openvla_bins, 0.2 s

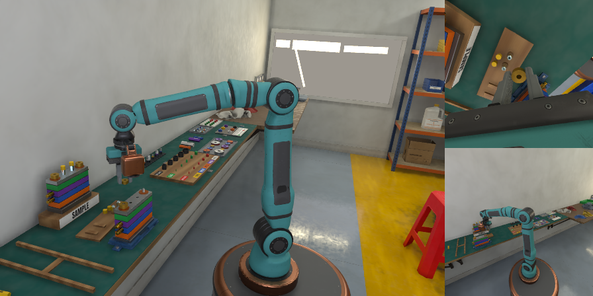R -345 111 1213, -7 94 32, 87 -10 49, 25. Base. Camera 1442, 6 -94 -32

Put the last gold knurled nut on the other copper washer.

145 117 108 133 59 104 1 128 128 128
